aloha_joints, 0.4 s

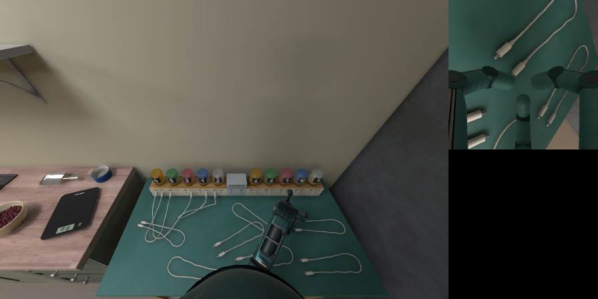R joints 18 8 104 5 -77 108, 486 -205 68, 13 -61 -78, -76 -57 32, 23, tips 0 -20 137, 17 10 136, -17 10 136. Torso joints 720. Base. Head 17 43. Camera 109 25 801, 70 22 -68, 30 -96 0
[0.310, 0.146, 1.822, 0.080, -1.337, 1.887, 0.15, 0.000, -0.020, 0.137, 0.017, 0.010, 0.136, -0.017, 0.010, 0.136, 0.720, 0.000, 0.000, 0.000, 0.300, 0.748]

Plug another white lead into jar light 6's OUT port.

[0.058, 0.157, 1.798, -0.215, -1.365, 2.417, 0.15, 0.000, -0.020, 0.137, 0.017, 0.010, 0.136, -0.017, 0.010, 0.136, 0.720, 0.000, 0.000, 0.000, 0.298, 0.748]
